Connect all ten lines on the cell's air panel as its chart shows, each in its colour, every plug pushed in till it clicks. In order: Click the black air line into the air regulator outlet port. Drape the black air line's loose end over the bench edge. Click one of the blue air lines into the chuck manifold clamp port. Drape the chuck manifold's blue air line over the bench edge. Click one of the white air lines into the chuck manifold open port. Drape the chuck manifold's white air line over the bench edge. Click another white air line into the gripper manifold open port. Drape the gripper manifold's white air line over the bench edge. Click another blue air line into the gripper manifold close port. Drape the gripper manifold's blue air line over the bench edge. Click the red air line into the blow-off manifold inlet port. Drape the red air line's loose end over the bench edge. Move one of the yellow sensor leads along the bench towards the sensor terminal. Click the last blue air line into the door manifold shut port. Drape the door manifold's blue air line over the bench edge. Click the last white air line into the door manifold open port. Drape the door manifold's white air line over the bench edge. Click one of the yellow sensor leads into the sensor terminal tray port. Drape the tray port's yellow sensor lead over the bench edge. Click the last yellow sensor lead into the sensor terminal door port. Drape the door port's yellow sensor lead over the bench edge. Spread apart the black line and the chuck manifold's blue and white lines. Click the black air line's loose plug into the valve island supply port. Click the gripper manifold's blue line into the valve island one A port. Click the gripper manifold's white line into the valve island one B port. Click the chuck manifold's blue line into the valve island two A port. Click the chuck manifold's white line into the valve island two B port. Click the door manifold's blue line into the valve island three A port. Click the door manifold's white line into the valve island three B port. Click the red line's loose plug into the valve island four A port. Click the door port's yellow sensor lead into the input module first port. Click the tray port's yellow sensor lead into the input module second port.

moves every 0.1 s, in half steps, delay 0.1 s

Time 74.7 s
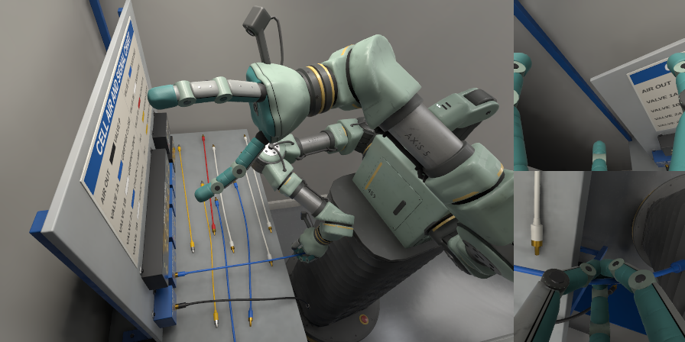C548 R555712349474596507596527488000t500496647i505503648m495503648e521635390 L485550309408517466465500594142t500582647i571459647m429459647e591569292

hold
R502500500498500500500t500537468i457474448m544474446
R502506498496500499500t500524480i468481467m533480466
R503514496492500499500t500495495i496497491m505496490
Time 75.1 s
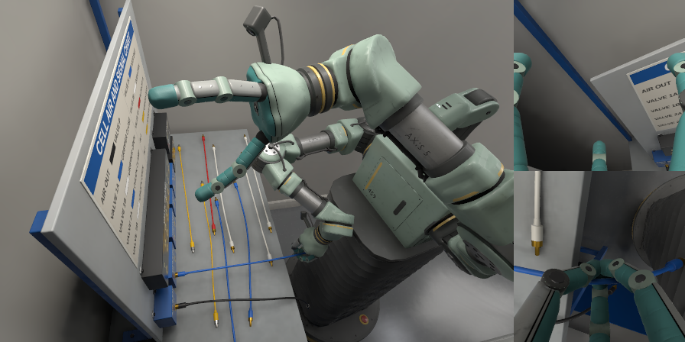C548 R555712349474596506596527488000t500495647i505503648m495503648e521635390 L484550309408517466465500594142t500582647i571459647m429459647e591569292

R503520496490500498500t500474500i522512499m479512498
R503524496486500497500i524515500m474516499e490552531
R503526496486500497500t500479502m472518501
R503528496486500497500t500491500m480513499
